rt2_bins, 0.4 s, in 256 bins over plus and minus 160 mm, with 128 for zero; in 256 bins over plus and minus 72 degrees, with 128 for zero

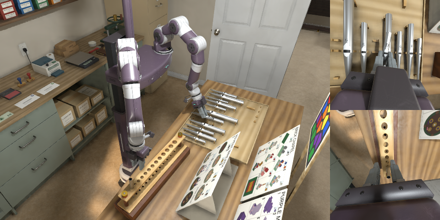R 350 -556 240, -1 -4 -100, 100 -2 -1, 31. L 429 84 94, 52 -12 -85, -13 -99 6, 15. Base. Camera 810 -1109 1147, -38 67 -63, 87 49 0

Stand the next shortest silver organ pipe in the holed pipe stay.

0 130 204 140 135 131 110 157 121 88 168 115 100 101 229 128 128 128
